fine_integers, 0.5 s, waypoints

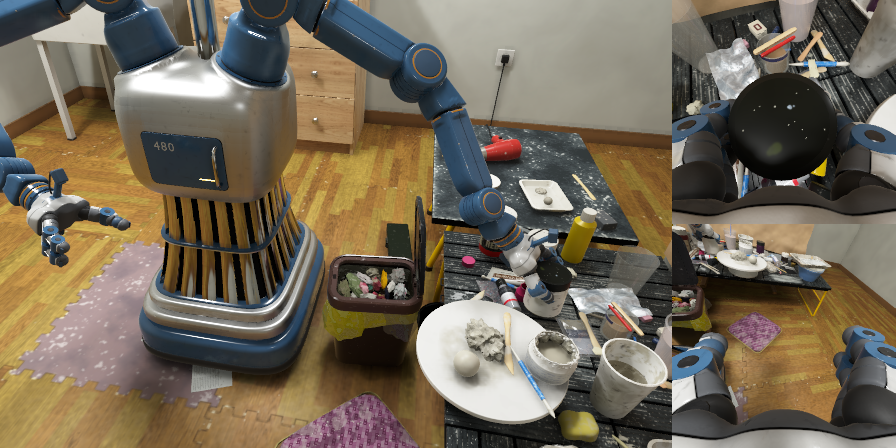R 411 -82 258, 29 90 -32, 95 -24 18, 108, tips 0 -66 116, 15 65 118, -15 65 118. L 191 800 108, 19 74 -64, 97 -25 0, 69, tips 0 46 116, 17 -46 117, -17 -45 117. Camera 984 480 777, -80 -14 -59, -18 98 1
41108,-8194,25756,-16140,-14355,-13371,10820,0,-6626,11601,1528,6454,11775,-1528,6454,11775,19079,80013,10781,-19399,-15061,-9017,6924,0,4633,11583,1689,-4575,11730,-1731,-4525,11716

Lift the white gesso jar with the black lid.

41846,-524,27247,-12565,-19067,-16943,8550,0,-5160,11837,1528,5328,11952,-1528,5328,11952,21815,76019,20750,-20360,-14137,-9433,5445,0,2173,10985,1389,-2475,11330,-1245,-2417,11316
